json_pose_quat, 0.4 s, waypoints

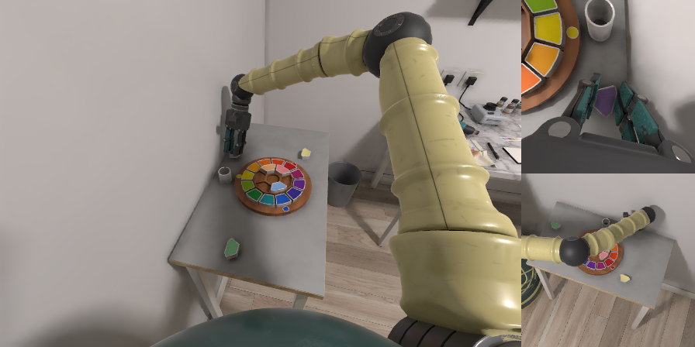R 836 -140 48, -25 28 -93, 75 66 0, 33. Base. Camera 129 -26 608, 68 -22 -70, -30 -95 0
{"arm": {"position": [0.836, -0.140, 0.048], "rotation": [0.175, -0.405, -0.894, -0.078], "gripper": 0.033}, "base": [0.000, 0.000, 0.000]}

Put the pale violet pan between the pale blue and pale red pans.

{"arm": {"position": [0.815, -0.154, 0.090], "rotation": [0.160, -0.535, -0.824, -0.100], "gripper": 0.025}}
